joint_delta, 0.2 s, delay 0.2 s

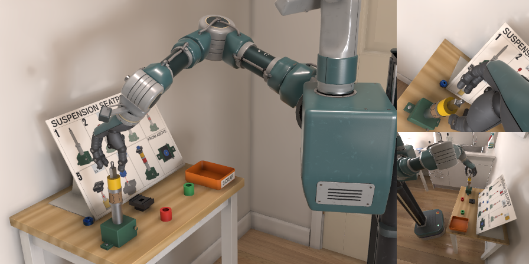R joints 114 31 -109 109 70 -85 102, 556 -67 970, 0 -1 -100, 91 -41 0, 44, tips 15 17 124, 24 76 125, 6 76 125, -10 41 66, -21 39 60. Torso joints 611. Base. Camera 137 979 1469, 18 -92 -36, -98 -18 -3

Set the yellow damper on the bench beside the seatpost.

R470495466512454530541501t500500500i500500500m500500500r500501500l500501499
